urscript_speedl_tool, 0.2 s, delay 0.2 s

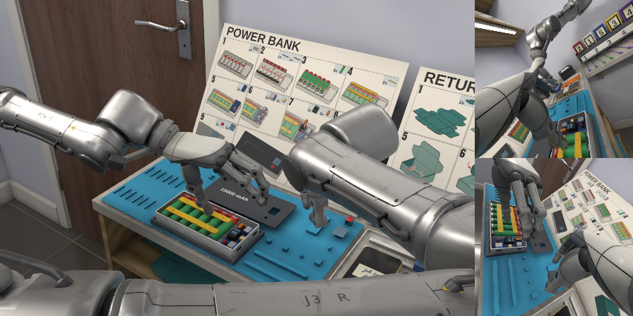R 121 522 656, 0 100 0, -16 0 99, 9, tips 17 33 122, 18 69 123, 7 47 80, -11 43 71. L -10 515 674, 47 87 -16, -82 50 28, 98, tips 9 6 133, 25 -109 135, 7 -107 135, -11 -43 72. Base. Camera 604, 0 53 85, 100 0 0

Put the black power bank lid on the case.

speedl(in_tool([0.000, 0.000, 0.000, 0.00, 0.00, 0.00]), a=5) # right
rq_move(233) # right
set_thumb([0.000, 0.000, 0.000]) # right
set_index([0.000, 0.000, 0.000]) # right
set_middle([0.000, 0.000, 0.000]) # right
set_ring([0.000, 0.000, 0.000]) # right
speedl(in_tool([-0.088, -0.017, -0.011, -0.13, -0.44, -0.90]), a=5) # left
rq_move(43) # left
set_thumb([0.000, -0.009, -0.001]) # left
set_index([0.000, 0.000, 0.000]) # left
set_middle([0.000, 0.000, 0.000]) # left
set_ring([0.000, 0.000, -0.005]) # left
set_base([0.000, 0.000, 0.00])
